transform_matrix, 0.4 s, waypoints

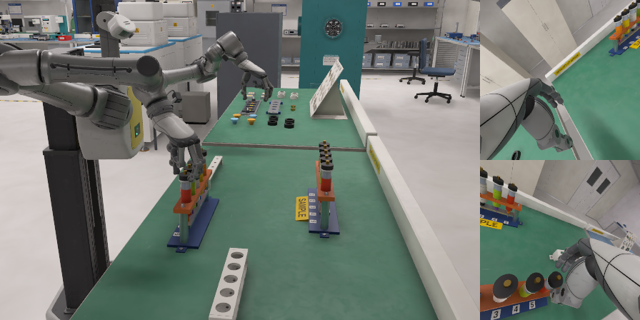R 338 -532 182, 0 0 -100, 71 -70 0, 44, tips 14 20 133, 26 80 135, 7 80 135, -11 45 67. L 559 192 223, 0 0 -100, -96 27 0, 69, tips 12 -8 134, 26 -93 136, 7 -94 136, -11 -44 71. Base. Camera 434 -1552 567, 3 94 -33, 100 -4 0
right matrix: 0.705 0.709 -0.001 0.338 0.709 -0.705 0.002 -0.532 0.001 -0.002 -1.000 0.182; gripper: 0.044; thumb: 0.014 0.020 0.133; index: 0.026 0.080 0.135; middle: 0.007 0.080 0.135; ring: -0.011 0.045 0.067
left matrix: -0.266 -0.964 0.003 0.559 -0.964 0.266 0.003 0.192 -0.004 -0.002 -1.000 0.223; gripper: 0.069; thumb: 0.012 -0.008 0.134; index: 0.026 -0.093 0.136; middle: 0.007 -0.094 0.136; ring: -0.011 -0.044 0.071
base: 0.000 0.000 0.000

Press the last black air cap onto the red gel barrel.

right matrix: 0.660 0.752 -0.001 0.375 0.752 -0.660 0.002 -0.551 0.001 -0.002 -1.000 0.220; gripper: 0.054; thumb: 0.013 0.014 0.134; index: 0.026 0.087 0.136; middle: 0.007 0.087 0.135; ring: -0.011 0.044 0.071
left matrix: -0.266 -0.964 0.002 0.559 -0.964 0.266 0.001 0.193 -0.002 -0.002 -1.000 0.223; thumb: 0.012 -0.009 0.134; middle: 0.007 -0.093 0.135
